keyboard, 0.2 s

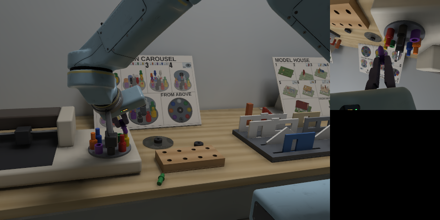R -106 218 609, 14 74 66, -91 36 -21, 10. Camera 358, 1 29 96, 100 -4 0

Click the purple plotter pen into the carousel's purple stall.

> a35 f3 i10 e4 j12 x10
